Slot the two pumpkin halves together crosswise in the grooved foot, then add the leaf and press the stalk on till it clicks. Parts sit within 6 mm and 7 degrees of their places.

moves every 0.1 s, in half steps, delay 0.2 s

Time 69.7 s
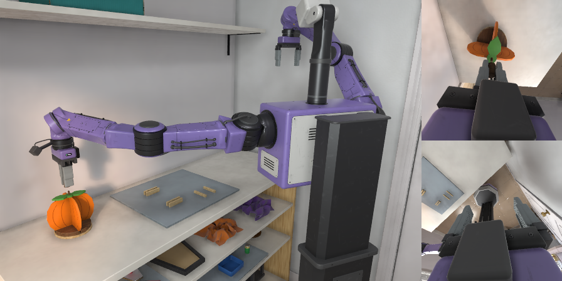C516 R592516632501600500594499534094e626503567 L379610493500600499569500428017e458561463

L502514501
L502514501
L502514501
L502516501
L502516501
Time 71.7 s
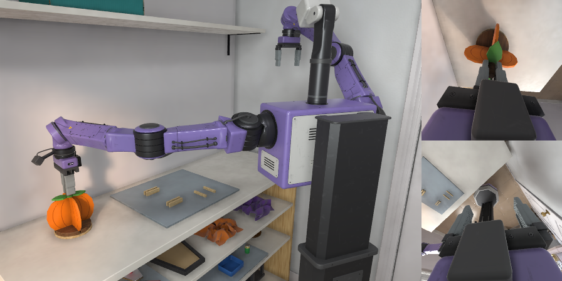C516 R593516632501600500594499534094e626503567 L380617493499600501569501428017e458562462

hold
L500494500
hold
hold
hold
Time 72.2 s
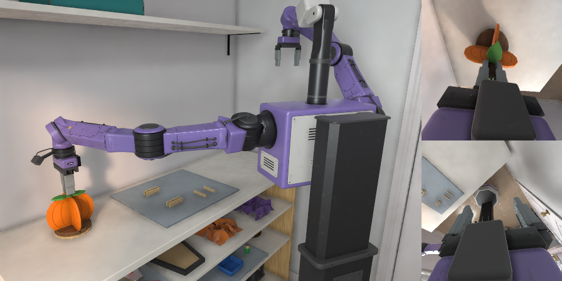C516 R592516632501600500594499534094e626503567 L380616493500600501569501428017e458562462

hold
L500500500
L500502500
L500506500
L500508500
L501508498
L500500500
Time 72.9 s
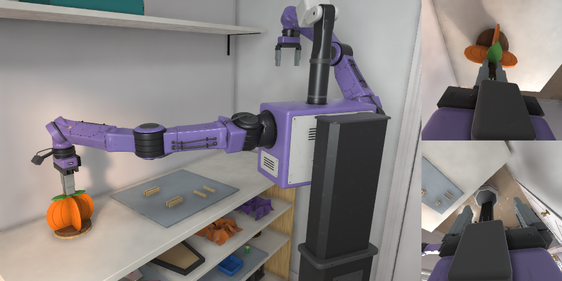C516 R593516632501600500594499534094e626503567 L379617493500600500569501428017e458562462

hold
hold
hold
hold
hold
